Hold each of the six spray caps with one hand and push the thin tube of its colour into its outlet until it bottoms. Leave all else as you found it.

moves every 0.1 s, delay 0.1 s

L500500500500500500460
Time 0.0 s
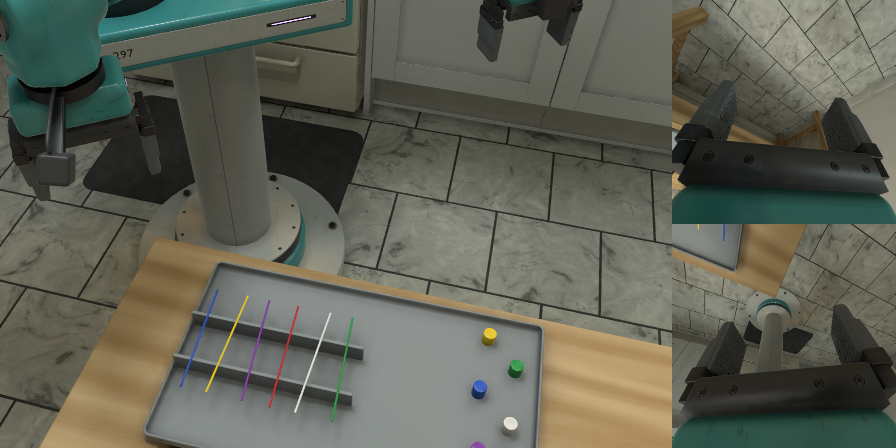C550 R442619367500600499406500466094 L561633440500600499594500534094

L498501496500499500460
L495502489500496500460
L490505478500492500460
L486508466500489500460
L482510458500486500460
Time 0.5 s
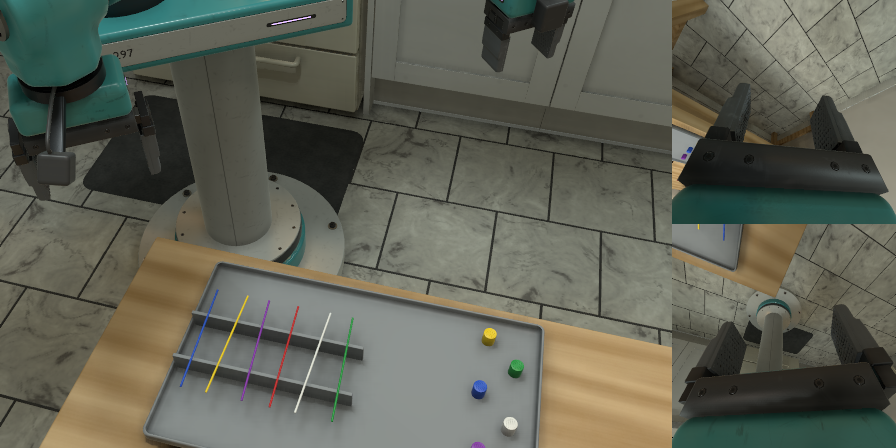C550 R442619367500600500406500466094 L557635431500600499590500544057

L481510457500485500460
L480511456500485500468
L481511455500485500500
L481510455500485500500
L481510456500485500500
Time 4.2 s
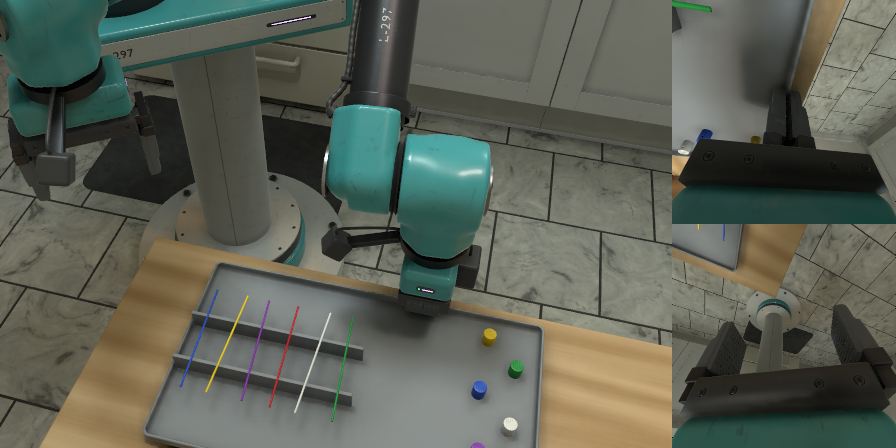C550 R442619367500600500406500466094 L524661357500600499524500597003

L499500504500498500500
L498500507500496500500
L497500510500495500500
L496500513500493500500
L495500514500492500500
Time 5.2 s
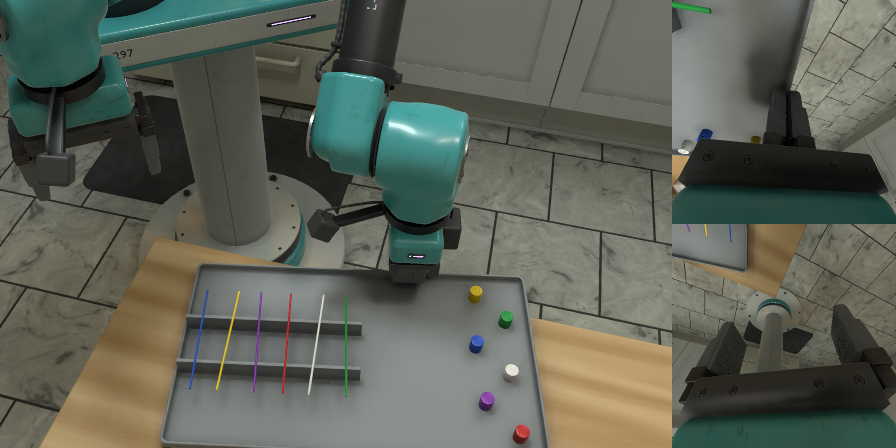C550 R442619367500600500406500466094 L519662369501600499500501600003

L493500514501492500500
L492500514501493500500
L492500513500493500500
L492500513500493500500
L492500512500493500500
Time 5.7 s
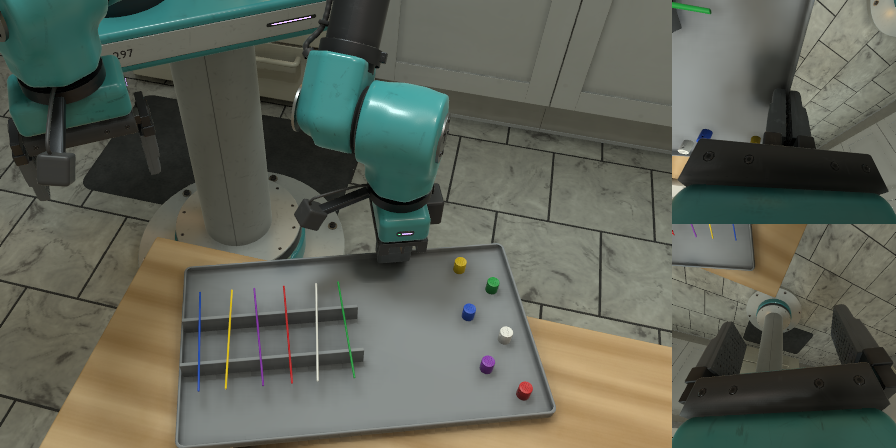C550 R442619367500600500406500466094 L516662376501600499487501599003

L493500510500494500500
L495500507501496500500
L497500504501498500500
L498500502500499500500
hold
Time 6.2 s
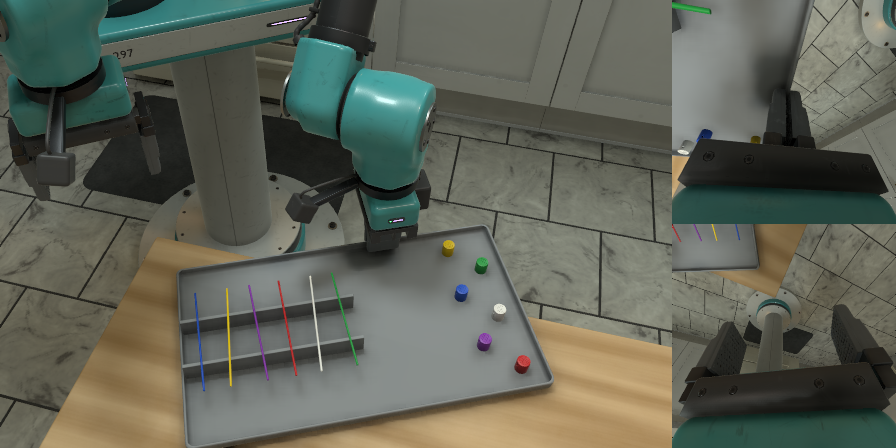C550 R442619367500600500406500466094 L513662380501600500481500598003

hold
hold
R500500500500500500460 L500500500500500500519
R500500500500500500460
R500500500500500500460
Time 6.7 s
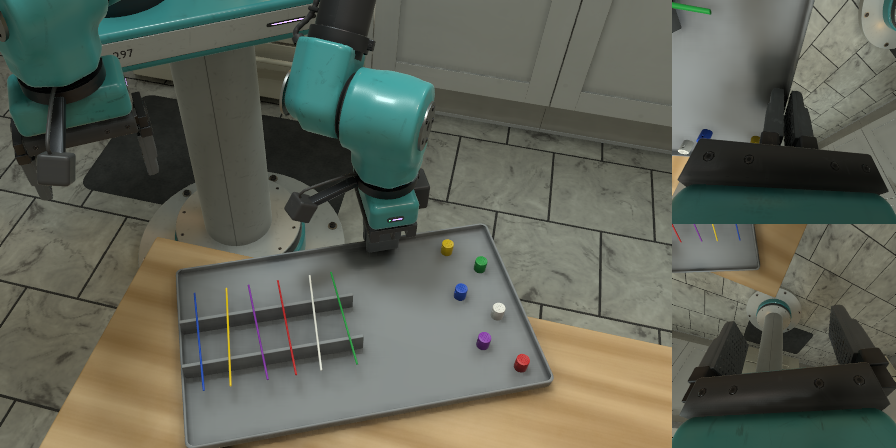C550 R442619367500600500406500466080 L513662380501600500481500598015

R500500500500500500460
R500500500500500500460
R500500500500500500460
R500500500500500500460
hold
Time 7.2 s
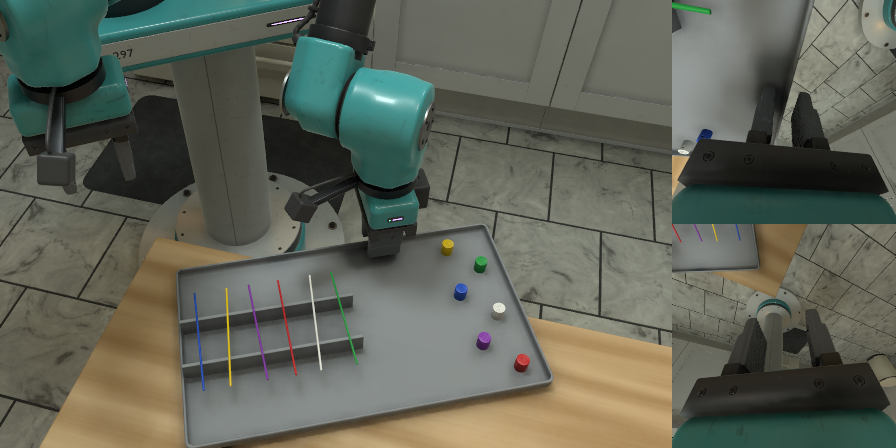C550 R442619367500600500406500466031 L513662380501600500481500598022

hold
hold
hold
hold
L500497500
L501493500
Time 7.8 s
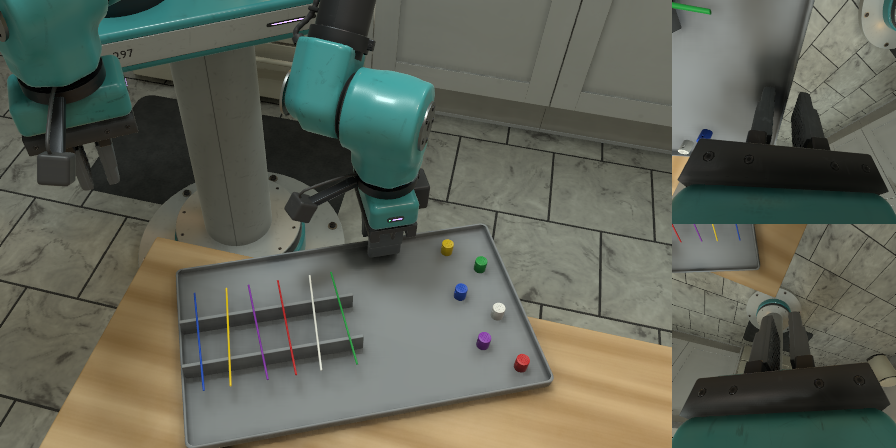C550 R442619367500600500406500466013 L513662380501600500481500598022

R504504498499501500500 L504487500500500499500
R511511494497502499500 L509481500501499497500
R520519489494504499500 L516479499501499495500
R528526484492506499500 L523483498501500493500
R533531482491506498500 L528489498502501492500
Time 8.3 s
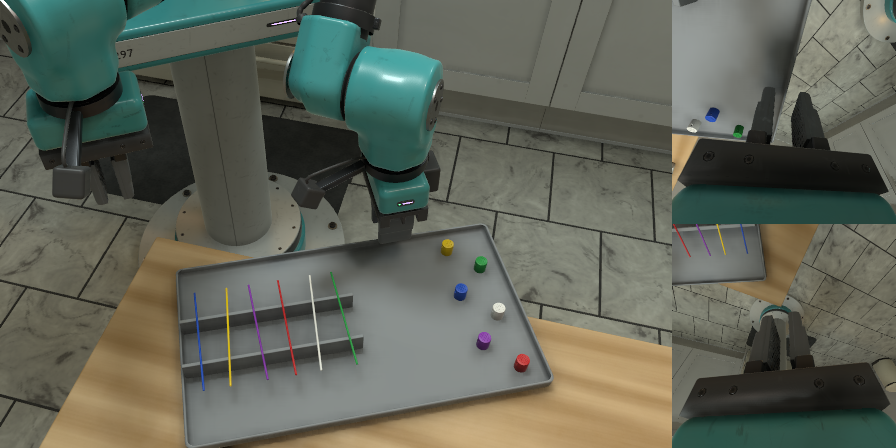C550 R450627363501600492404499472013 L520652379508600501480501598022

R534533481491506497500 L529494498502500491500
R535532481491506497500 L528497498502500491500
R534532481492506498500 L527500498502500491500
R529527483493505498500 L523500498501500493500
R521519488495503498500 L516500499501500495500
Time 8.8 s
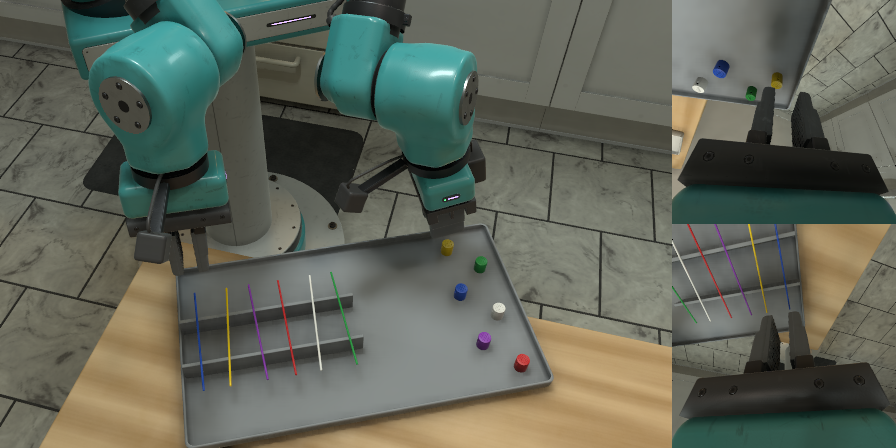C550 R467644353503597478402499483013 L535650378523597504480501598022

R512510493497502498500 L509500500501500496500
R505504497498501499500 L504500500
L501500500
R500500500
hold
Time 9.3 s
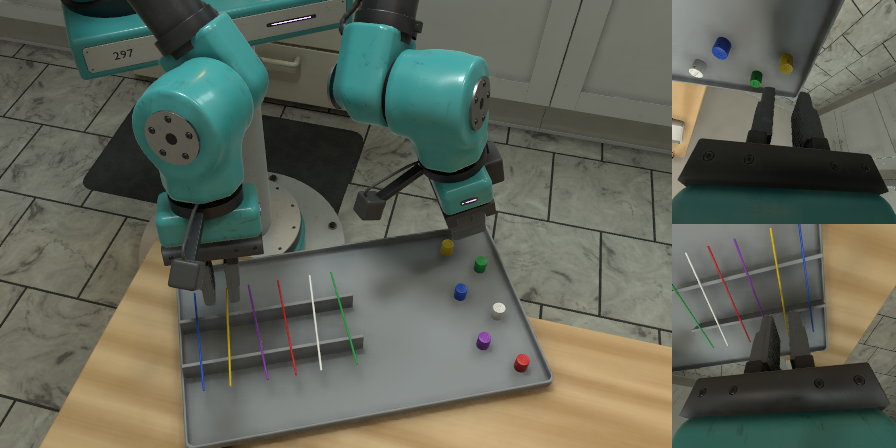C550 R470646351504597474401500484013 L537650378526596505480500598022

R500504499 L500504499
R500511499500501500500 L500511499
R501517499 L500517499
R501519500499501499500 L500519499
R501516500 L499516499
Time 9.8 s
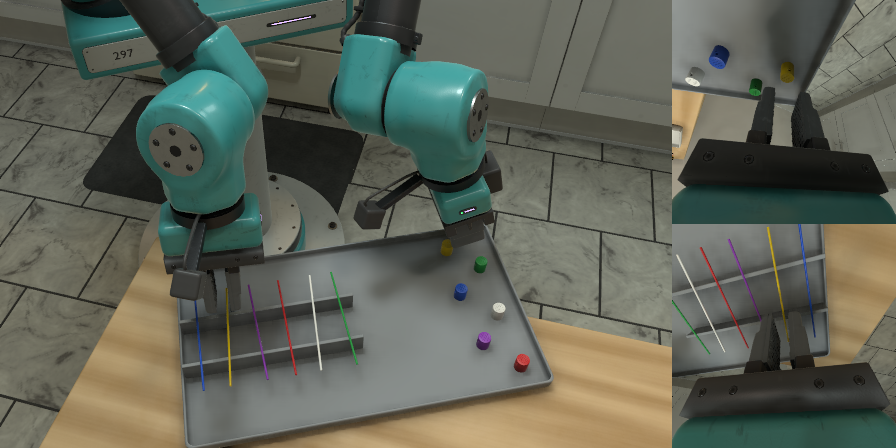C550 R471653351504596474401500486013 L537657377526596505480500598022

R500511500 L499510500
R500506500 L500505500
L500502500500501500500
hold
L500500500
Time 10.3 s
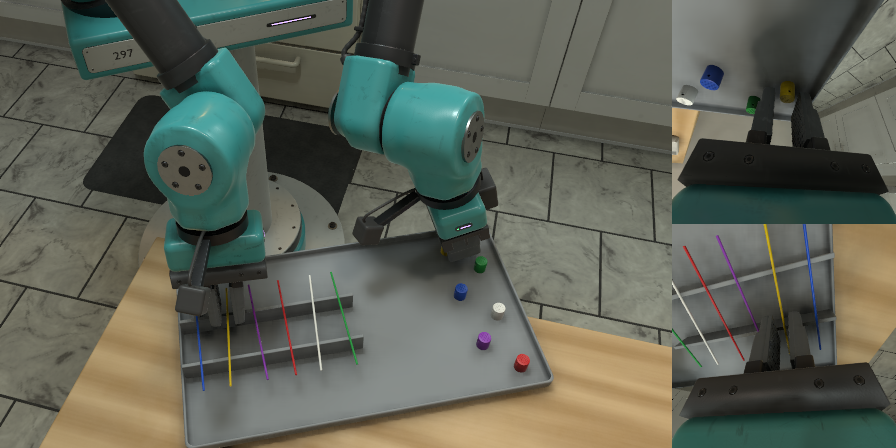C550 R471656351504596474401501486013 L537660377526596505481500598022

hold
R500500500500500500486 L500500500500500500478
hold
hold
hold
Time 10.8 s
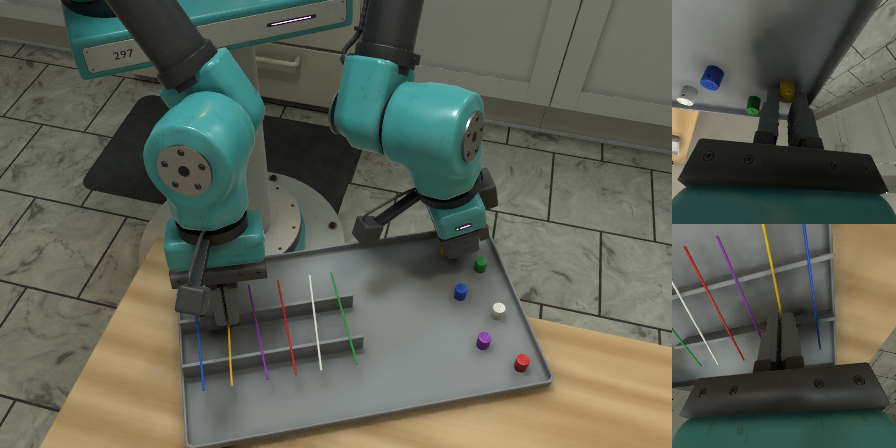C550 R471656351504596474401501486001 L537660377526596505481500598013

hold
hold
R500498500 L500498500
R500494500 L500494500
R502489500500500499500 L499488500501498501500
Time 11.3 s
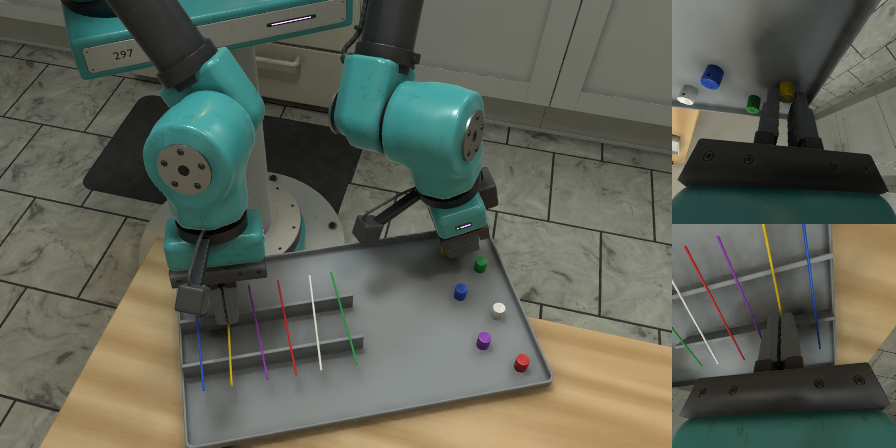C550 R471655351504596473401501486001 L537659377526596505481500598013

R505485499501500498500 L498485499502496503500
R510486499501500495500 L497485498503493505500
R515490498502500492500 L496489498505489507500
R518494498502500491500 L495492498507487509500
R519495498502500490500 L494494497507487510500
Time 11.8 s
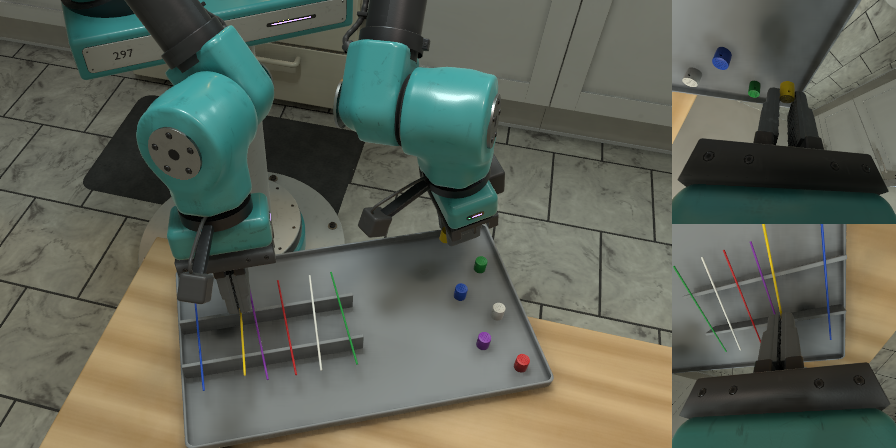C550 R477649350515596476402512486001 L535652377514598515466490594013

R518495498502500490500 L494494497507487510500
R518495498501500490500 L494494497507486510500
R519495498501500490500 L494494497507486510500
R519495498501499490500 L494494497507487509500
R519495498501499490500 L494494496507487509500
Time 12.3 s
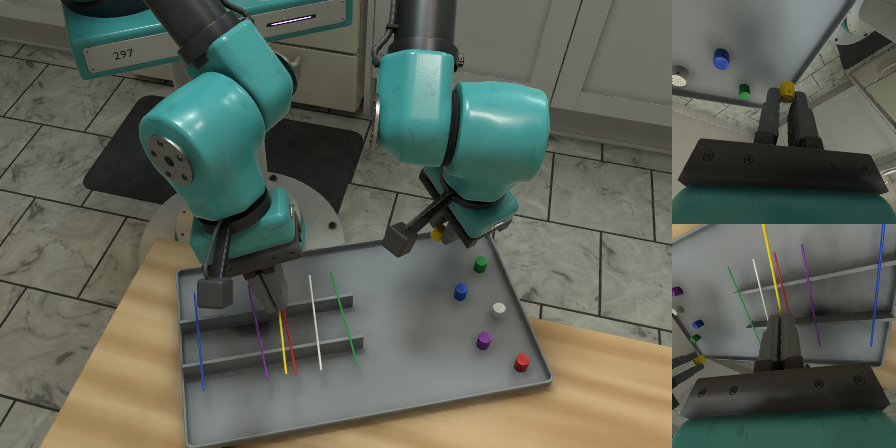C550 R488646349534591478406532486001 L531648375489595529446469579013

R518494499501500490500 L494494496507487510500
R518494499501500490500 L494494496507486510500
R518494498501500490500 L494494497507486510500
R518495498501500490500 L494494496507487510500
R518495499501500490500 L494495496507487510500
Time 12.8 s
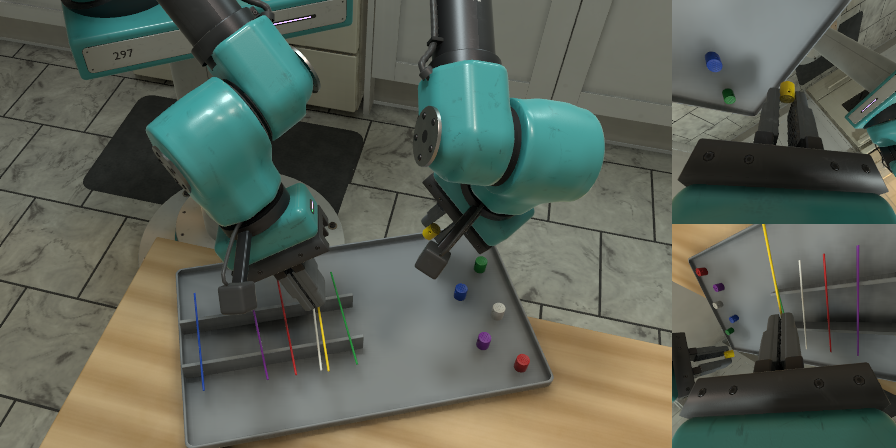C550 R497643348549585480413547486001 L528645373466587535437451560013

R517495499501500490500 L495495496507487509500
R517494498501501490500 L495495496506486509500
R517495498500501490500 L494494496506486510500
R518495499500500490500 L494494496507486510500
R517495499500500491500 L495495495507487510500
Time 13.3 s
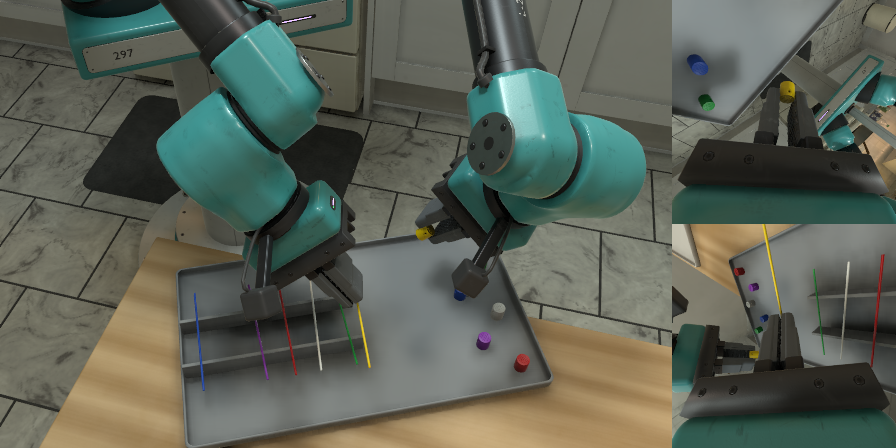C550 R507640347565573480424564488001 L525642371441574533435432534013

R517494498500501490500 L495494495507487510500
R517494499500501490500 L495494495507487510500
R517494499500500490500 L495494495507487509500
R517495499500500490500 L495494495506486509500
R517495498500501490500 L495494495506486510500
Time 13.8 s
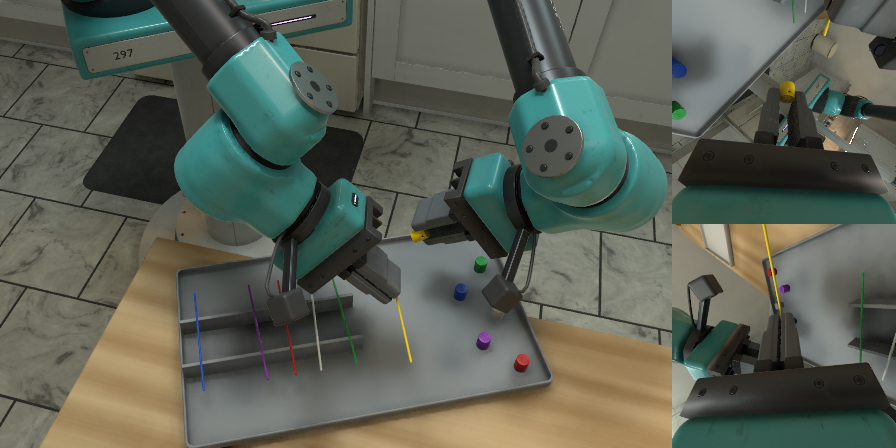C550 R517637346577560478437577488001 L522639368422558524443419509013

R516495500500501491500 L496494495506487509500
R514496502500500491500 L496494495506488508500
R510497503500500493500 L497495496505491507500
R505498504 L499498498503495504500
R502499504500500498500
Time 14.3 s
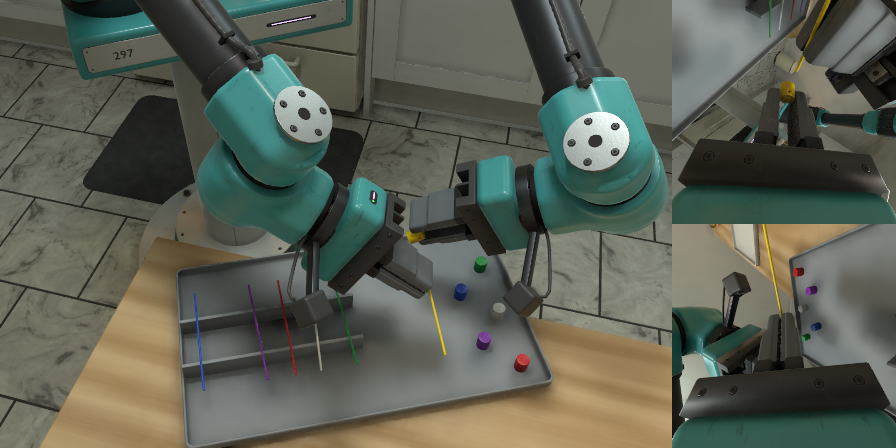C550 R522635348583551478446583488001 L521636366413546515452412493013

hold
hold
L500500500
hold
hold
R500500506
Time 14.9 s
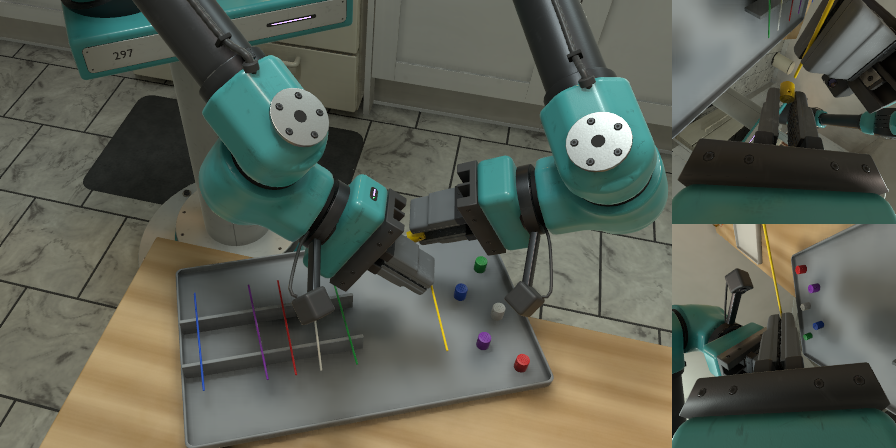C550 R522635348583550477447584489001 L521636366413546515452412493013

R499500511
R499500509500499500500
hold
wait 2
R500500501
R500500502
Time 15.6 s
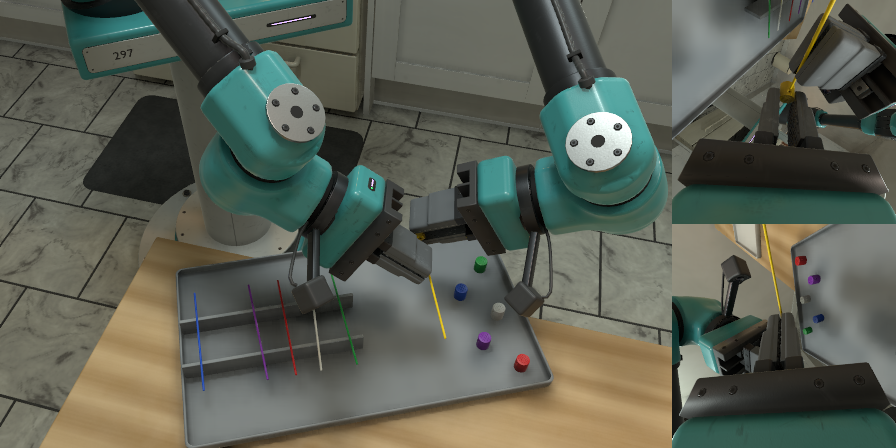C550 R522635351584550478447584488001 L521636366413546515452412493013

R500500503
R500501504501500500500
R500501505
R499501506
R499500507
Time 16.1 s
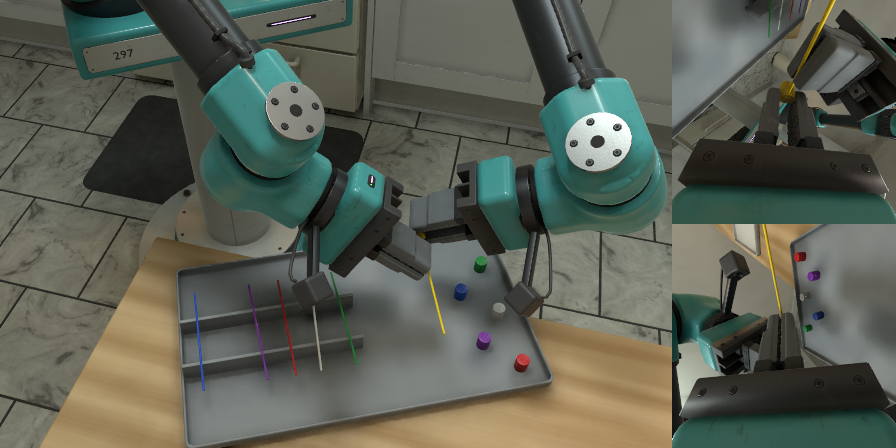C550 R522635353584550478447584489001 L521637366413546515452412493013

R499500507 L500499498499499500500
R500500506
L501500498
hold
hold
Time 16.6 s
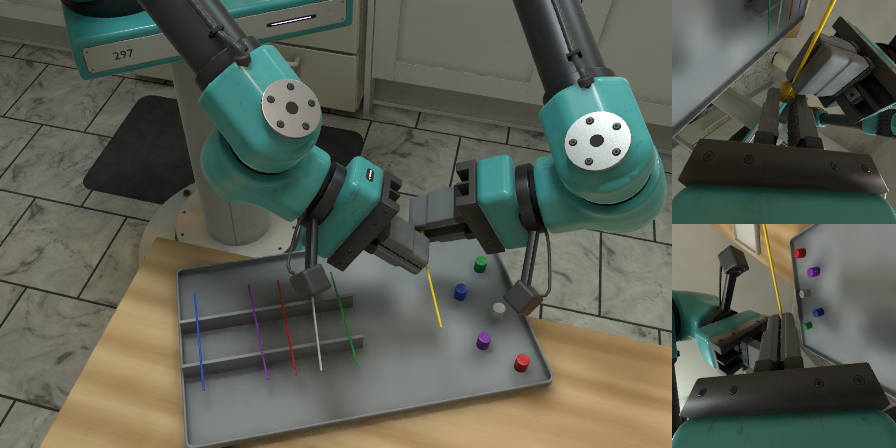C550 R522635354583550477447584489001 L520636367413546515452412493013

R500501501
R500500498
R500500498
R500500499
hold
hold
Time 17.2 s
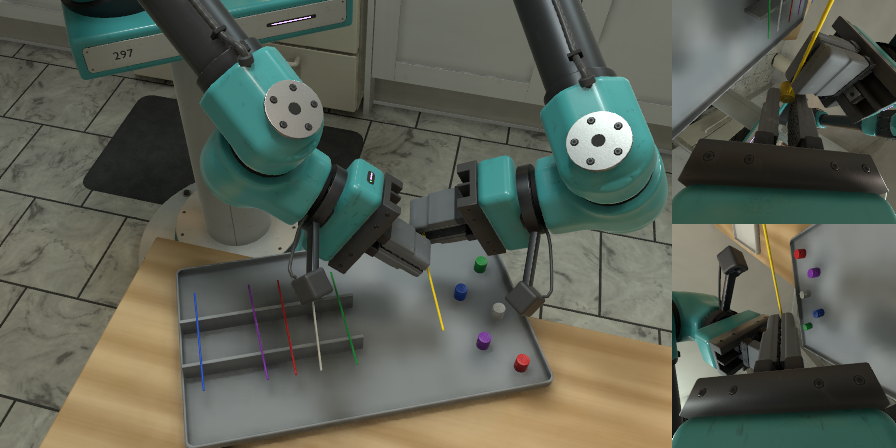C550 R522635353584550479447584489001 L521636366413546514452412493013

R500500499500500500513
hold
hold
hold
R498498499
R494496496
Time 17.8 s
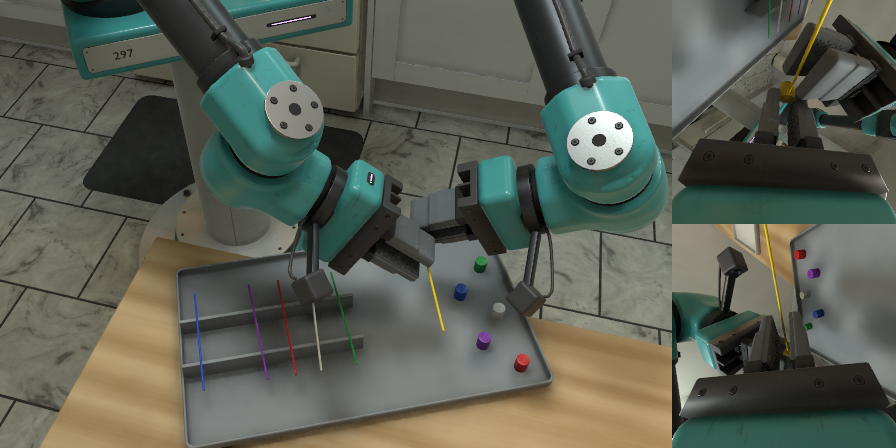C550 R522635353584550479447584489014 L521636366413546514452412493013

R489493493500500501500 L500501501500501499500
R484492492500499503500 L501502502499504497500
R483495495499499505500 L502503503497508495500
R483499499499499508500 L504505504495511492500
R484502503500498510500 L505507506494513490500
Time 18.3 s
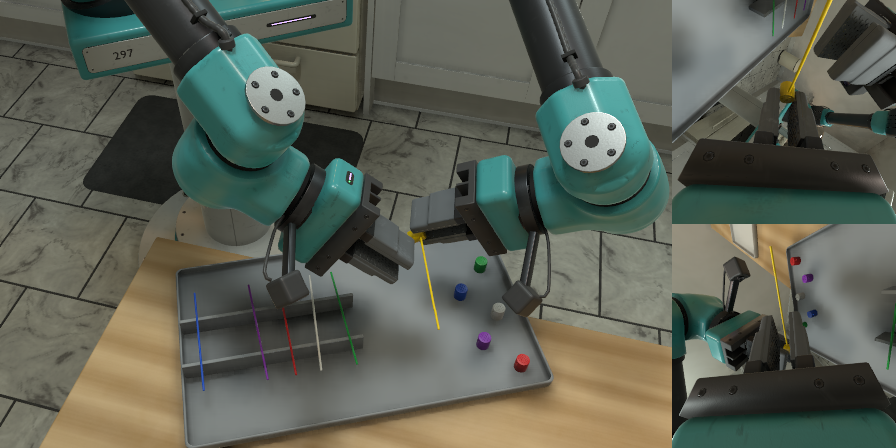C550 R514632350580556479441580488014 L522638367418553521446416502013

R485504504500498510500 L505507506493514489500
R485504503499499510500 L505507506493515489500
R485504504499499510500 L506506506494514489500
R485504504500499511500 L506506505494514489500
R485504504500499511500 L506506505494514489500
